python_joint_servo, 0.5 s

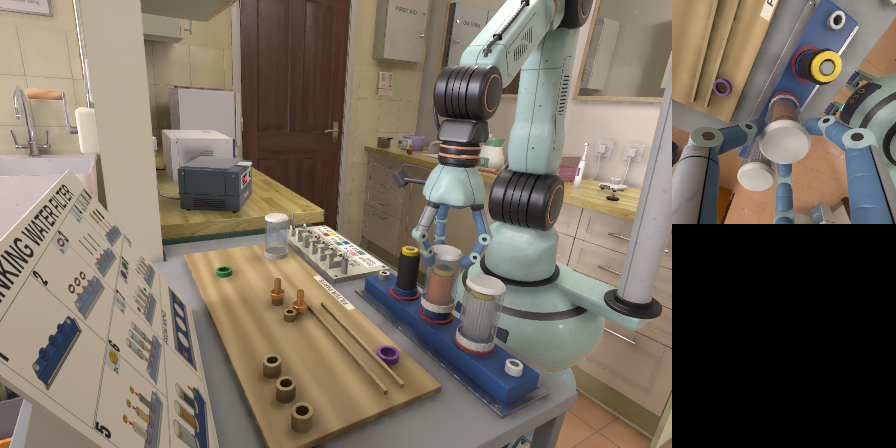R joints -15 -13 130 -2 54 -162, 267 74 152, -2 1 -100, -100 3 2, 48, tips 0 -31 146, 28 17 146, -28 17 146. Torso joints 221. Base. Camera 719 475 382, -49 -82 -31, -87 50 6
arm.servo_j([-0.260, -0.227, 2.272, -0.039, 0.944, -2.832])
arm.gripper.move(0.048)
arm.move_thumb(0.000, -0.031, 0.146)
arm.move_index(0.028, 0.017, 0.146)
arm.move_middle(-0.028, 0.017, 0.146)
torso.move(0.221)
base.move(0.000, 0.000, 0.000)

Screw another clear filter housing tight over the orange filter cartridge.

arm.servo_j([-0.260, -0.217, 2.284, -0.040, 0.920, -2.831])
arm.gripper.move(0.033)
arm.move_thumb(0.000, -0.007, 0.137)
arm.move_index(-0.003, 0.000, 0.130)
arm.move_middle(0.003, 0.001, 0.130)
